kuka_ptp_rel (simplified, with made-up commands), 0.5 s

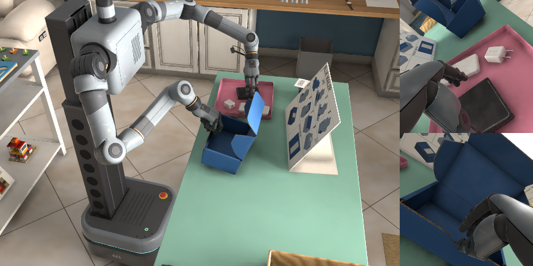R joints 20 34 -57 127 0 -85 69, 463 -30 908, 4 7 -100, 100 4 5, 11, tips 17 33 124, 25 60 125, 6 60 124, -14 43 57. L joints 30 75 -46 78 122 -59 -81, 520 425 830, 1 -1 -100, -34 94 -2, 96, tips 16 12 122, 29 -106 124, 6 -107 125, -13 -40 66. Torso joints 692. Base. Camera 822 -1305 1985, -24 73 -64, 96 29 -2

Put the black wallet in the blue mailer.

R: PTP_REL {A1 -11.51, A2 19.58, A3 19.68, A4 9.84, A5 18.63, A6 16.10, A7 -10.71}
R: GRIP(43.5)
R: SET_thumb({thumb_x 0.0, thumb_y -9.9, thumb_z 0.1})
R: SET_index({index_x 1.4, index_y 10.3, index_z -0.1})
R: SET_middle({middle_x 0.0, middle_y 11.5, middle_z 0.9})
R: SET_ring({ring_x 0.2, ring_y -0.4, ring_z 5.7})
L: PTP_REL {A1 -0.61, A2 -3.54, A3 -0.35, A4 -3.93, A5 -1.04, A6 0.42, A7 -2.54}
